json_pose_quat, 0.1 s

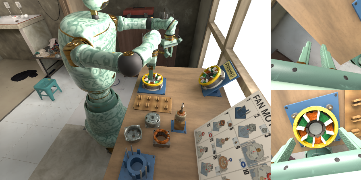R 447 -68 99, 1 0 -100, 1 -100 0, 110. L 532 161 101, 0 0 -100, -82 -57 0, 24. Base. Camera 534 -807 593, -20 74 -64, 98 21 -7
{"right": {"position": [0.447, -0.068, 0.099], "rotation": [0.002, 1.000, 0.003, 0.005], "gripper": 0.110}, "left": {"position": [0.532, 0.161, 0.101], "rotation": [0.001, -0.886, 0.464, -0.002], "gripper": 0.024}, "base": [0.000, 0.000, 0.000]}

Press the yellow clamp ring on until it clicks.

{"right": {"position": [0.441, -0.084, 0.136], "rotation": [0.002, 1.000, 0.003, 0.002]}, "left": {"position": [0.532, 0.161, 0.100], "rotation": [0.001, -0.886, 0.464, -0.001]}}
